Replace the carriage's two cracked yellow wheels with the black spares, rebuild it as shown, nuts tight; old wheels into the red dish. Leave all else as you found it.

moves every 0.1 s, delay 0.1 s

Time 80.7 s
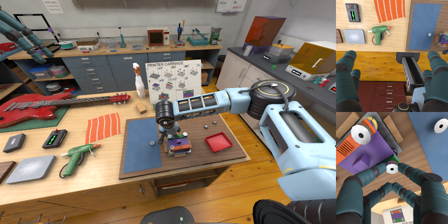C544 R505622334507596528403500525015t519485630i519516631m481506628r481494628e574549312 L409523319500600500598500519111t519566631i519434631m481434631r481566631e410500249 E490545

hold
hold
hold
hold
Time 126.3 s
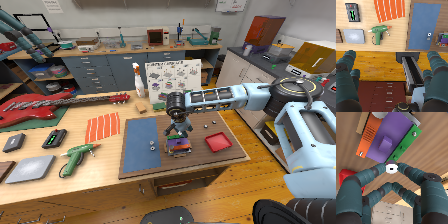C544 R519615332523596518437500578015t518485630i519515631m481506628r481494628e582546310 L409523319500600500598500519111t519566631i519434631m481434631r481566631e410500249 E490545

R450499462500571499500
R449500462500571500500e446511506
R448504462501571500500
R449509464501572500500
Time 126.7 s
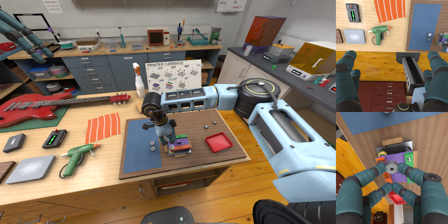C544 R501616318529595493522500598015t518485630i519515631m481506628r481494628e560550313 L409523319500600500598500519111t519566631i519434631m481434631r481566631e410500248 E490545

R455523469501572500500
R463536475500572501500
R475544483500567501500
R485545490500559501500
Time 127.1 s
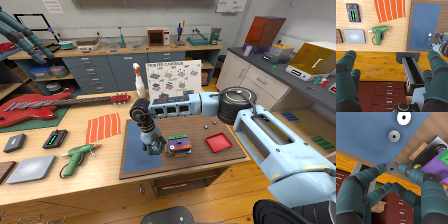C544 R488624309519595476580499560015t518485630i519515631m481506628r481494628e553556313 L409524319500600500598500519111t519566631i519434631m481434631r481566631e410500248 E490545

R493537495501541501500
R498526498
R500515499501509501500
hold
